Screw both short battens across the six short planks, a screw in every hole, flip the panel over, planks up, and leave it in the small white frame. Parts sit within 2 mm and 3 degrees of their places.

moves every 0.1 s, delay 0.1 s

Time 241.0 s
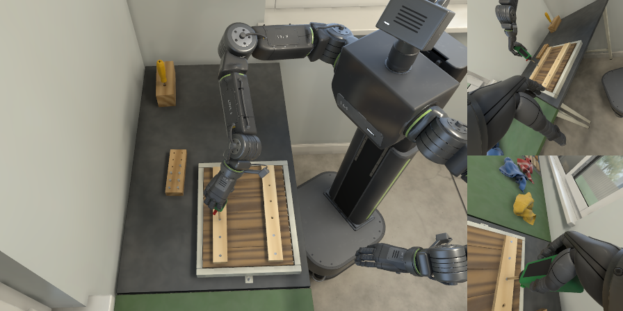C557 R486751372486599508445499416037t510502604i519550607m502552608r488553604l472546593e499683460 L589746327500600500588500453080t513510603i518411604m503410605r489410602l476412586e680709334

R495480512
R487479523
R475484540
R465490553e494497551
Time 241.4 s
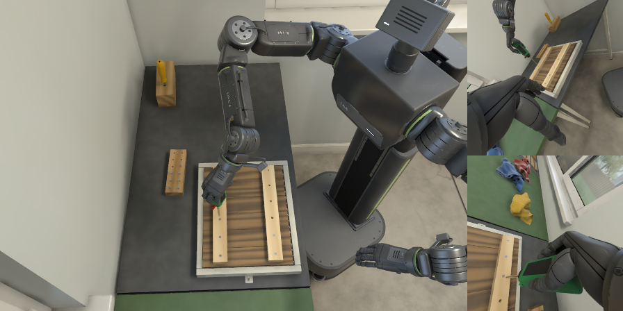C557 R483745377486599507445498417037t512502604i519551607m502553608r488553604l472545593e498679466 L590746327500600500588500453080t513510603i518411604m503410605r489410602l476412586e680709335

R459496562e496499557
R458498565
R458499566
R458498565
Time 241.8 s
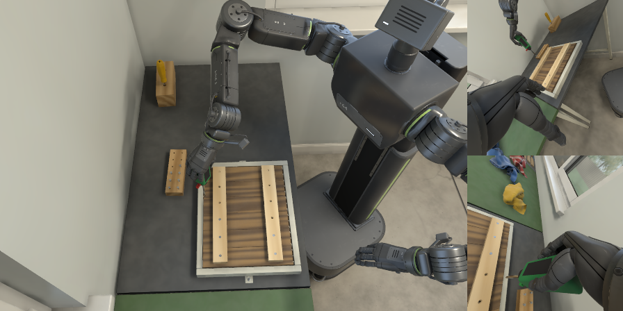C557 R472745394487599507445498417037t512502604i519551607m502553608r488553604l472545593e497679480 L589746328500600500588500453080t513510603i518411604m503410605r489410602l476412586e680709335

R457498565e507508553
R457500565e509508548
R459506563e509511542
R463515557e508513534
